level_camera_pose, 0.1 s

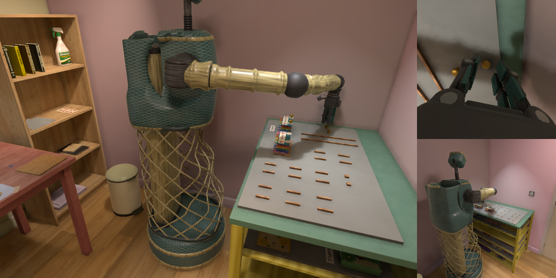R 728 567 1463, 0 100 0, 71 1 70, 36. Base. Camera 632, 0 43 90, 100 0 0
R682642616500600500571501570036 B500500500

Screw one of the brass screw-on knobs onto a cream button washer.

R682642616500600500571500570036
